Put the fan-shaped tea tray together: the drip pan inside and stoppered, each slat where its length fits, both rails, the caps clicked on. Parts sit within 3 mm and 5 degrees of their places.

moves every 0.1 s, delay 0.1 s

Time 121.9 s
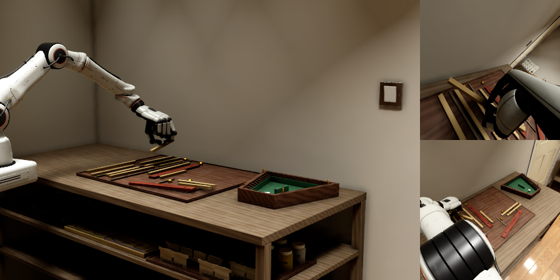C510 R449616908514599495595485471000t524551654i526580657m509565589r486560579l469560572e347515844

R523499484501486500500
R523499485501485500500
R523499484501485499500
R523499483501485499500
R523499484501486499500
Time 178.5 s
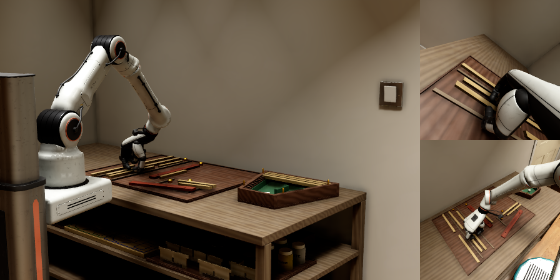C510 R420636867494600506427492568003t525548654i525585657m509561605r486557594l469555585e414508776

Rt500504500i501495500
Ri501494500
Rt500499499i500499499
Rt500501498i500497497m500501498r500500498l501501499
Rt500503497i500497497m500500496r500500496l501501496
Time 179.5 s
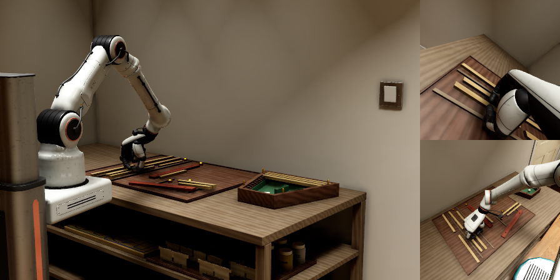C510 R420636867494600506427492568000t524552654i526579656m509562598r486557588l470557579e414508776

R500498499i501496499m500501497r500501497l500501497
R500494499t501504498m500501496r500501497l500501497
R502487498500501500500t500503499i500496499m500501496r500501497l500501497
R507478496500502500500t500502499i500497499r499501497
R510479494500503500500t499502502i500498502m500499514r500499511l501497510
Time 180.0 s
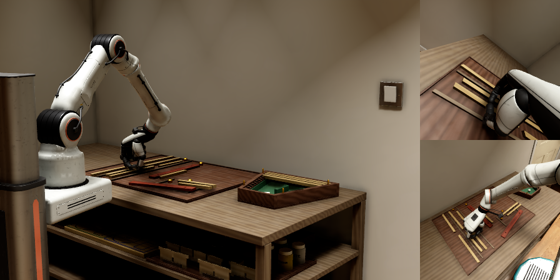C510 R420634867494600506428492569000t525556653i527575655m509563592r486558583l469558574e413506775

R507489496
R502498498t500503501
Rt500501499i500498499m499501502
Rt500502498i500497498m500500497r500500498l500500498
Rm500500495r500500496l500500496
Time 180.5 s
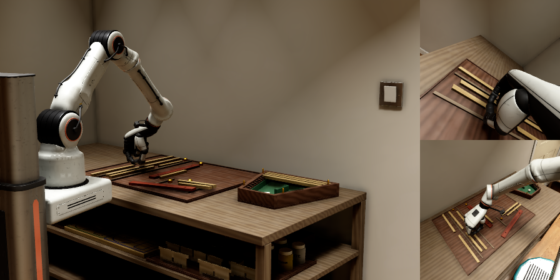C510 R423629865494600506429492570000t524557655i527575658m509562605r486557594l470555584e413504772

Rm500500495r500500496
Rm500500496r500500496l501501497
Rm500500497r499501497l501501498
Rm500500498
R497502500500499500500t500501499i500499499
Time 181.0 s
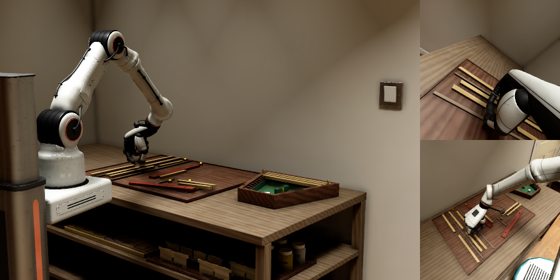C510 R423629865495600506429492570000t524557654i527574657m509562599r486558588l470556579e413504772

R493505501500497500500t500497500i499504500m500500503r500500503l500500502
R492508502500497500500t500493500i499510500m499501505r500498504l500498504
R494508501500498500500t500492501i498511500r500498504
R496506500i499507500m500500503r500500503l500500503
R499501500501499500500m500500502r500501502
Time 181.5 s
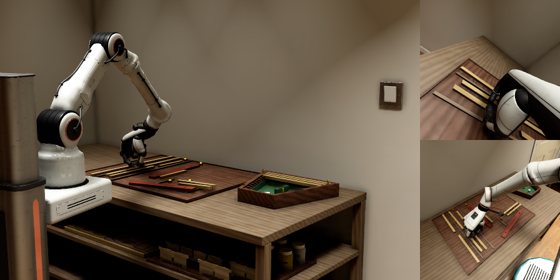C510 R420631866494600505427492568000t524552654i526581656m509563602r486557591l470555582e413506774

R500499499m500499502r500501502
Rm500499502l501500501
hold
hold
R500505499
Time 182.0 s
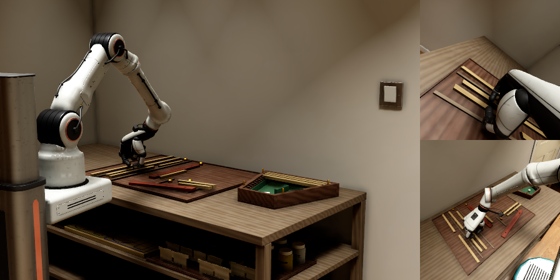C510 R420632867494600506426492567004t524548655i525585656m509561605r486557594l470555585e413506774

R500510499499500500500
R499510499
R500506500
R500502499
hold
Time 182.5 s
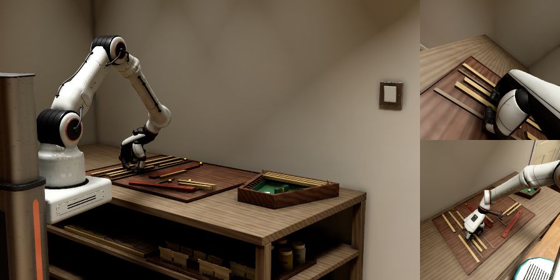C510 R420637867494600505426493567004t524548655i525585656m509561605r486557594l470555585e414508776

hold
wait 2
Rt500506499i500495500
hold
Rt500505500i500495500
Rt500503500i500495500
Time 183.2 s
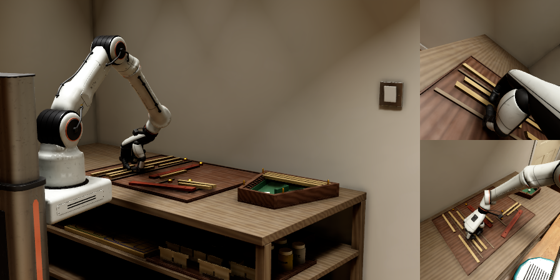C510 R420637867494600505426493567000t524552654i526582657m509561605r486557594l470555585e414508776

Rt501499499i501498498m500500499r500500499l500500499
Rt501502498i501496497m500500496r500500496l500501497
Rt501503497i501496497m500499495l501500496
Rt500505498m500500495r500500496l501501496
Ri500496499m500500495r500500496l501501496
